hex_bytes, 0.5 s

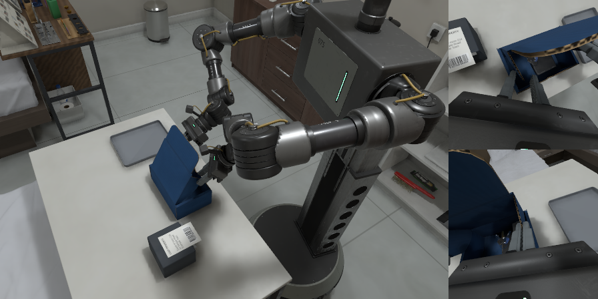R -142 876 837, -76 50 -42, -46 5 89, 2. L -37 867 691, -58 82 3, 5 0 100, 30. Base. Camera 1014, 3 72 69, 100 -5 0

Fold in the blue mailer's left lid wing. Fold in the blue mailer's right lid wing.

72082E80F8309FC7D3FFF74A83E85C800800800BA1800800800
